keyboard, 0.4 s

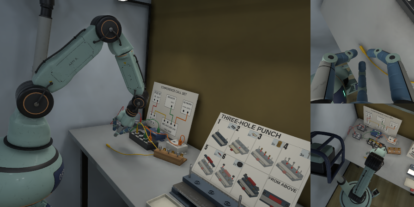R -167 447 1170, -46 82 35, 67 58 -46, 26, tips 0 -21 146, 18 10 146, -18 10 146. Base. Camera 539, 2 23 97, 100 -7 0

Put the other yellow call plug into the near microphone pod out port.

> a13 f26 s27 i5 e13 j6 x1
